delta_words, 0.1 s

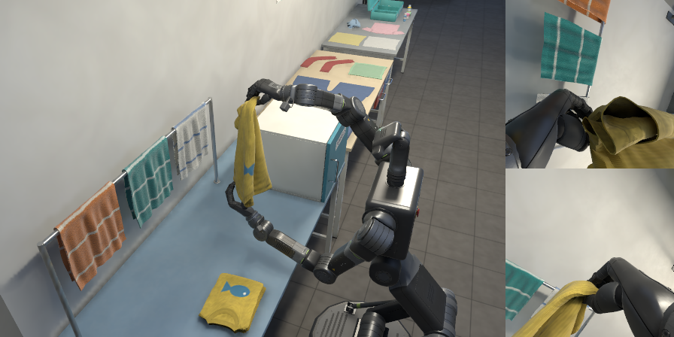R -20 717 1435, -61 71 34, -62 -70 34, 2, tips 15 37 125, 22 54 127, 2 54 128, -12 47 122, -28 49 109. L -80 1088 1419, -1 -85 53, 100 0 1, 18, tips 15 -30 125, 21 -62 126, 4 -63 125, -13 -63 122, -28 -65 109. Base. Camera 1439, -1 58 82, 100 2 0

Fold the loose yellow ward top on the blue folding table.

R right 0 close 2t507548471i496470484m504480489r500500500l500500500 L right 0 close 8t500496500i500505500m500505500r500505500l500505500 B500500500
